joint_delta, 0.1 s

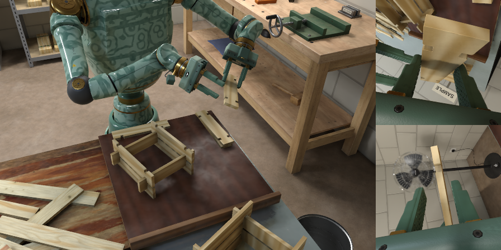R joints 63 20 -72 110 21 -78 -18, 570 31 258, 88 37 -30, -17 -34 -93, 36. L joints 49 38 -33 107 97 -81 33, 542 119 242, 38 -69 -62, 64 68 -37, 45. Torso joints 341. Base. Camera 1280 -619 856, -63 47 -61, 60 80 0

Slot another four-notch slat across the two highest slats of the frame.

R500501500501500501500500 L501499499500499500501490 B498499535
